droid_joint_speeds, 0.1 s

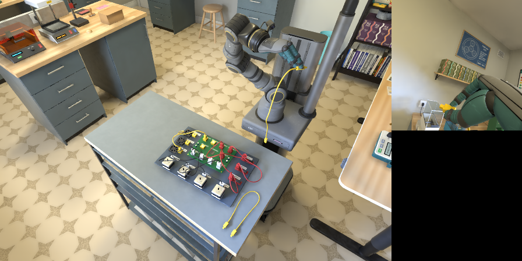R joints 56 53 130 65 -15 66 -2, 397 154 1391, -12 77 -63, 53 59 61, 1, tips 14 29 105, 13 49 106, 6 38 53. Torso joints 507. Base. Camera 1006 303 1758, -51 -45 -73, -62 78 -5

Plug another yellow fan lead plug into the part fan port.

[0.00, 0.00, 0.00, 0.00, 0.00, 0.00, 0.00, 1.00, 0.000, 0.000, 0.000, 0.000, 0.000, 0.000, 0.000, 0.000, 0.000, 0.000, -0.001, -0.004, 0.00]
